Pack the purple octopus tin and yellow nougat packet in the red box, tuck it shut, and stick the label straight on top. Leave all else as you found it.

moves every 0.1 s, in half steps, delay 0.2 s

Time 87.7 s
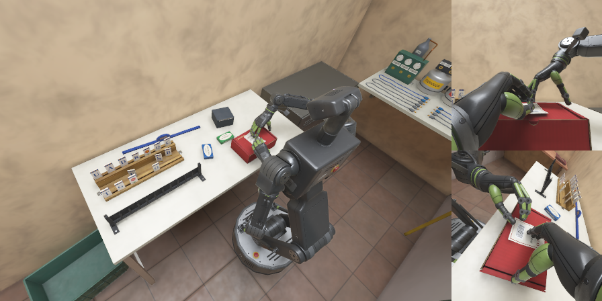C551 R573746487512599493417507445096t515488623i521604625m504604626r487607622l472604602e659709508 L569743465499534594558577473015t515468624i521438625m504439625r488438621l473436609e551754345

hold
hold
Rm500491502
hold
Rm500492502
hold
Rm500493502
hold
hold
Rm500494501
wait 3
Rm499494502
hold
hold
Rm499495502
Rm500495502
hold
hold
R506502499 L481492496497506490500t500509500i500491500m500490500r500491500l500490500
R506488499 L463484490494512481500t500520500i500482500m500481500r500484501l500484501
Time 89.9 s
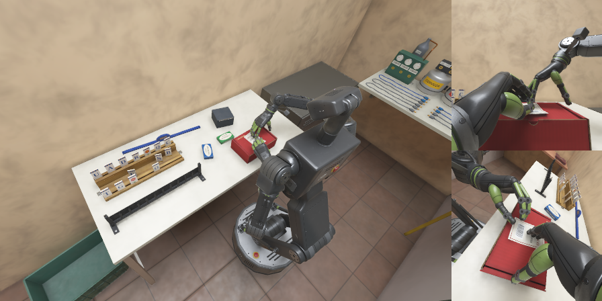C551 R573746487513599493417507445096t515488623i521604625m504606625r487607622l472604602e659708508 L569743465499534594558577473015t515468624i521438625m504439625r488438621l473436609e551754345

R501482491501498498500m500495502 L451478486493514475500i500482500l499485500
R497480480499498504500m500501499 L445474485493516473500m500488500r500489500l500490500
R496486475498496506500m500505498 L444476482493518473500r500494500l500494499
R494492474497496510500 L448480480491518471500l500496500
R494498474497496510500 L455494480486516472500r500498500
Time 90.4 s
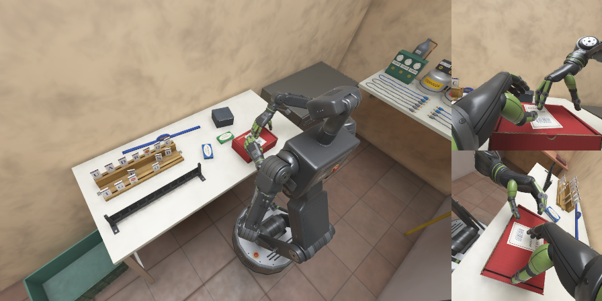C551 R574743484512599493417506444096t515488623i521604625m504602627r487607622l472604602e659708509 L558738462518538591568562460053t515487624i521420625m504420626r488421622l472419609e542750339

R496498475497498510500 L462508480482516474500
R497498473496498512500 L466516478480514476500e413432487
R499498474496498512500 L468518477480514476500e419426489
R499498474497496510500 L466518478479514475500e429424488
R496500475497496510500 L466518478479514475500
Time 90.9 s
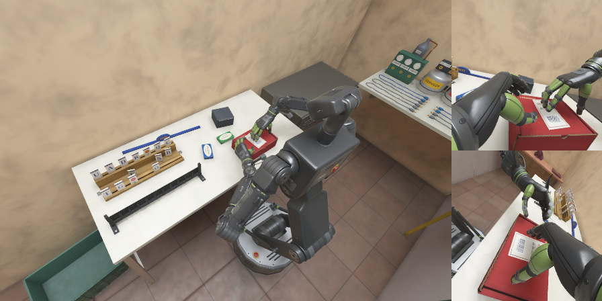C551 R572743477502600491419496442096t515488623i521604625m504606625r487607622l472604602e660710507 L547740456541544580573536442054t515488624i521419625m504419626r488418622l472416609e517735334

R496498475497496510500 L468518479479514478500
R497500473497498510500 L470520481479514478500
R496504478497498510500 L476528485482512480500
R497510483499498509500 L487540493488508486500
R499512487 L502546501493504493500
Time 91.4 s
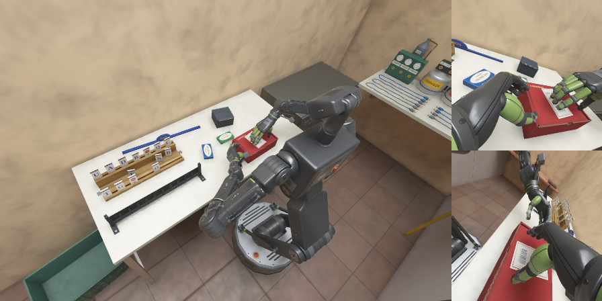C551 R570743470492599488422486439096t515488623i521604625m504606625r487607622l472604602e662714505 L538747450563546563569504427054t515488624i521419625m504419626r488418622l472416609e499711332

R500512493 L510544507
R501508498 L514530508
L514514508
L509504504
R501498498
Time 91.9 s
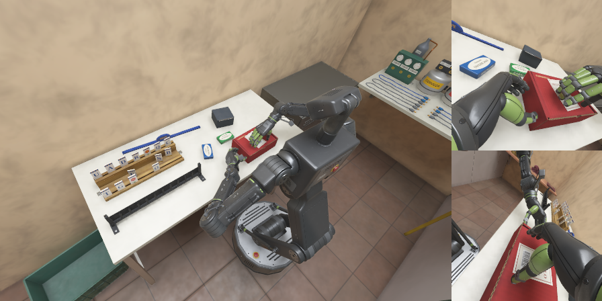C551 R569746469490599488422485439096t515488623i521604625m504606625r487607622l472604602e663716504 L540757451566545560567500426054t515488624i521419625m504419626r488418622l472416609e502718335

hold
hold
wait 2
R503498500 L504496498
R504498501 L505496496
hold
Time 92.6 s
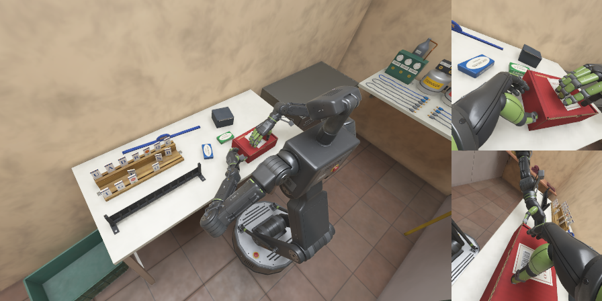C551 R569746469490599488422485439096t515488623i521604625m504606625r487607622l472604602e662716504 L540757451566546560568500426054t515488624i521419625m504419626r488418622l472416609e502718335

hold
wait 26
R501500498 L504498501500502500500
R501504498 L509500501
R500506497 L510500503
R496504495 L509500504
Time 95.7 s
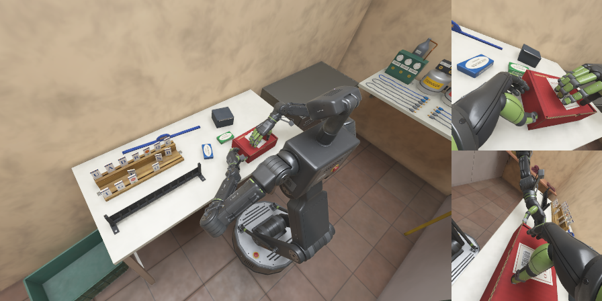C551 R569747469490599488422485439096t515488623i521604625m504606625r487607622l472604602e663716504 L541757451566546559567500426054t515488624i521419625m504419626r488418622l472416609e501718335

R495504494 L506498502502502501500
R494504491t500503501 Lt501499500
R493502490t500505502
R491500489t500508502
R491500489t501510503
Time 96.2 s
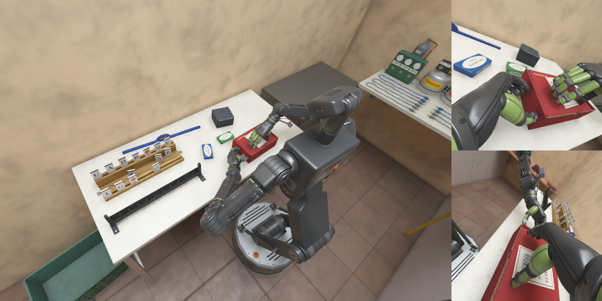C551 R567748467491599488422485439096t515482621i521604625m504606625r487607622l472604602e660717504 L542757452567545559566500425054t515488624i521419625m504419626r488418622l472416609e502719336

R493500490t501511504e494500501
R494500491t501510504e494498501
R494500491t501510504
R497502493
hold
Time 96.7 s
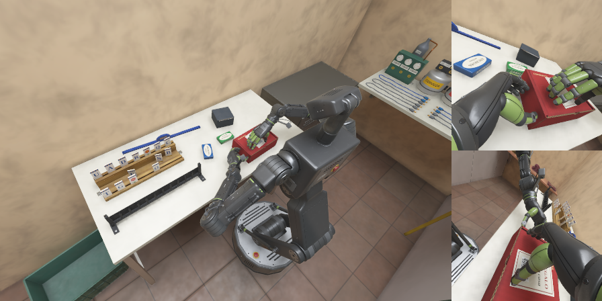C551 R565747465491599488422486439096t515486622i521604625m504606625r487607622l472604602e658717505 L542757452567545559566500425054t515488624i521419625m504419626r488418622l472416609e502719336

Rt501509503 L503498500500498500500
hold
hold
R501506498t501509502 L504498501
R501510498 L506498502500498500500
R503514500496498502500t500510502 L509500501
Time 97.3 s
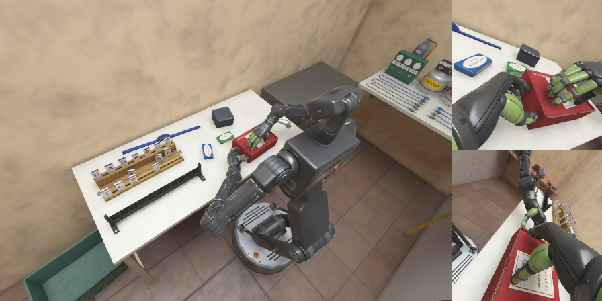C551 R565747465491599489422486439096t515487623i521604625m504606625r487607622l472604602e657717505 L542757451566545559566500425054t515488624i521419625m504419626r488418622l472416609e502719335

R504518501t500511503 L510500503500498500500t502500501
R501518498
R496518495t500513504 Lt503502501
R495516494
R493514493t501517505
